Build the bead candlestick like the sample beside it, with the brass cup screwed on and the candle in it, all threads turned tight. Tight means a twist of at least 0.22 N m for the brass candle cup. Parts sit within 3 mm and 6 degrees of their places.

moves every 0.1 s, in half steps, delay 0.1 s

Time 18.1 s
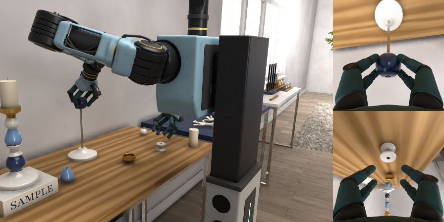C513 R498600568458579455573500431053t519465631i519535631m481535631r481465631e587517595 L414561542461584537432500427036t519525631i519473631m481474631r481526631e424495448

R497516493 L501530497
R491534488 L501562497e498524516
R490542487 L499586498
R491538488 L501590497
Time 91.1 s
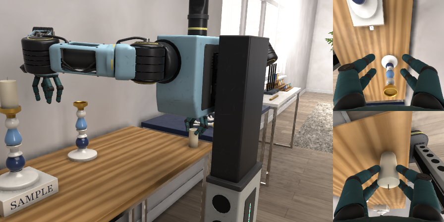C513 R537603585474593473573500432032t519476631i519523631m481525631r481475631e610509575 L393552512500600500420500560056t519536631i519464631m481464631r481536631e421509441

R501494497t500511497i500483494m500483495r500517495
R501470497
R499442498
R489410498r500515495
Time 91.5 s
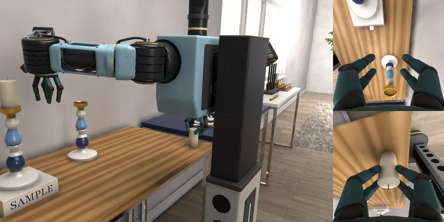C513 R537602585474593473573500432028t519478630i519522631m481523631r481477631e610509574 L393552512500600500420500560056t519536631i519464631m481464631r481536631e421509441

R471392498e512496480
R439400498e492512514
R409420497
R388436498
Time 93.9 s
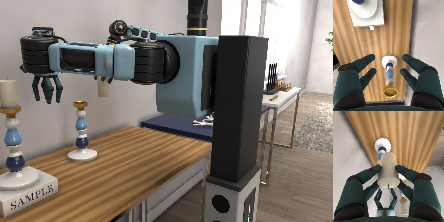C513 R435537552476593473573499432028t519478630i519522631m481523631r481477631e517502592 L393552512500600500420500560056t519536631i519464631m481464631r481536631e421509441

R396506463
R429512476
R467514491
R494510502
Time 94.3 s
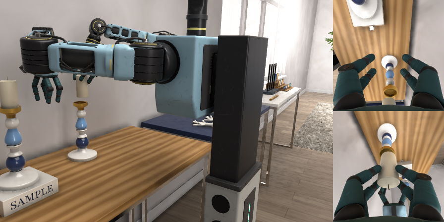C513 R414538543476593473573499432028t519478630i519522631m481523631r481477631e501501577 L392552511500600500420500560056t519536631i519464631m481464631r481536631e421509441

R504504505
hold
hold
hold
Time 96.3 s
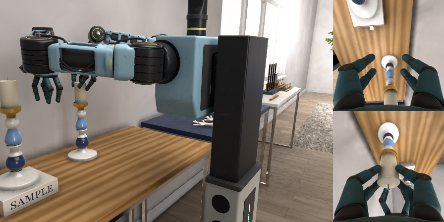C513 R414545544474593473573500432028t519478630i519522631m481523631r481477631e502504578 L393552511500600500420500560056t519536631i519464631m481464631r481536631e421509441

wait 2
R504500500t500507498i500489496m500488496r500512496
Rt500502499i500496499m500496499r500504499
Rt500499500i500501500m500501500r500499500
R503498501t500497500i500503500m500503500r500497500
Rt500495500i500505500m500505500r500495500
Rt500491500i500509500m500509500r500491500
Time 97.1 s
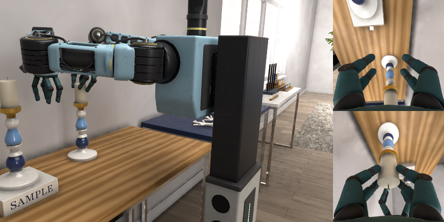C513 R414546544474593473573500432031t519476630i519524631m481525631r481475631e502505579 L393552511500600500420500560056t519536631i519464631m481464631r481536631e421509441

Rr500493500
Ri500505500m500504500r500496500
Rr500499500
hold
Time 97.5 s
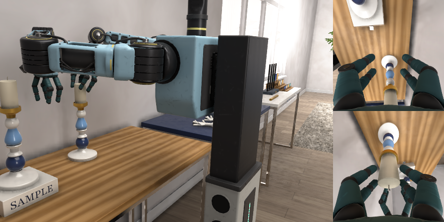C513 R414546544474593473573500432048t519468630i519532631m481532631r481468631e502505579 L393552512500600500420500560056t519536631i519464631m481464631r481536631e421509441

R504492499
R504464499
R505432502
R515414518
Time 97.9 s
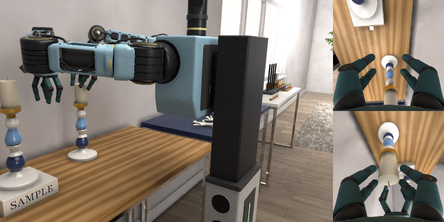C513 R414542544474593473573500432048t519468630i519532631m481532631r481468631e502504578 L393552512500600500420500560056t519536631i519464631m481464631r481536631e421509441

R529416536
R545426560
R556436577
R562442588
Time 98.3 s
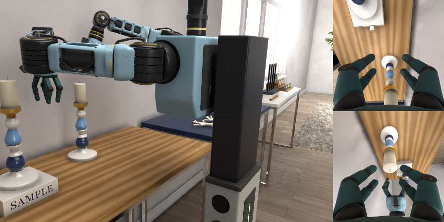C513 R419528551474593473573501432049t519468630i519532631m481532631r481468631e505498580 L393552511500600500420500560056t519536631i519464631m481464631r481536631e421509441

R559448586
R542464559
hold
R508496505
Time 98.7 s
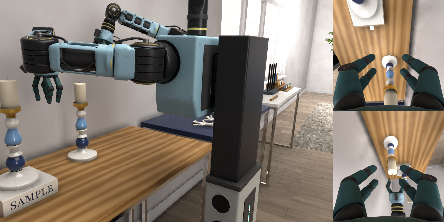C513 R428519565474593473573500432049t519468630i519532631m481532631r481468631e513495587 L393552512500600500420500560056t519536631i519464631m481464631r481536631e421509441

hold
hold
hold
hold
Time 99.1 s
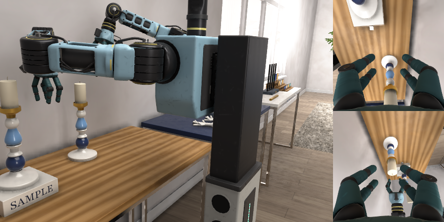C513 R428519565474593473573500432049t519468630i519532631m481532631r481468631e514495587 L393552512500600500420500560056t519536631i519464631m481464631r481536631e421509441

hold
hold
hold
R502500499
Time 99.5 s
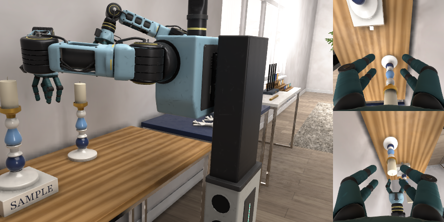C513 R428519565474593473573500432049t519468630i519532631m481532631r481468631e514495587 L393552512500600500420500560056t519536631i519464631m481464631r481536631e421509441

hold
hold
hold
hold
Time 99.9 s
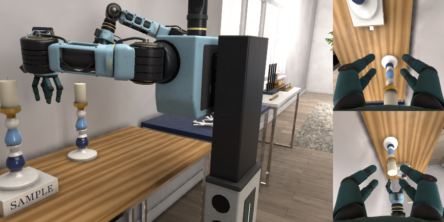C513 R428520565474593473573500432049t519468630i519532631m481532631r481468631e514495587 L393552512500600500420500560056t519536631i519464631m481464631r481536631e421509441

done
